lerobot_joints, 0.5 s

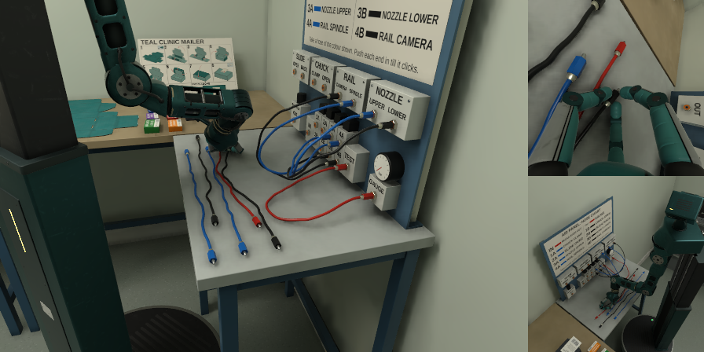R joints 32 -1 82 38 -100 -15, 426 -20 20, 67 36 -64, 70 -61 39, 16, tips 0 -16 152, 14 8 153, -15 9 152. Torso joints 828. Base. Camera -360 -697 444, 73 50 -46, 57 -82 2
{"j1.pos": 31.6, "j2.pos": -1.1, "j3.pos": 82.2, "j4.pos": 37.9, "j5.pos": -99.9, "j6.pos": -15.3, "grip.pos": 11, "thumb_x.pos": 0.0, "thumb_y.pos": -16.0, "thumb_z.pos": 152.4, "index_x.pos": 13.8, "index_y.pos": 8.0, "index_z.pos": 152.7, "middle_x.pos": -15.2, "middle_y.pos": 8.8, "middle_z.pos": 152.1, "t1.pos": 828.4, "forward.pos": 0.0, "left.pos": 0.0, "turn_left.pos": 0.0}

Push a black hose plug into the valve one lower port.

{"j1.pos": 31.4, "j2.pos": -0.7, "j3.pos": 80.5, "j4.pos": 37.8, "j5.pos": -98.8, "j6.pos": -15.9, "grip.pos": 0, "thumb_x.pos": 0.0, "thumb_y.pos": 2.0, "thumb_z.pos": 142.1, "index_x.pos": -8.8, "index_y.pos": -5.0, "index_z.pos": 137.6, "middle_x.pos": 7.1, "middle_y.pos": -4.6, "middle_z.pos": 137.5, "t1.pos": 828.3, "forward.pos": 0.0, "left.pos": 0.0, "turn_left.pos": 0.0}
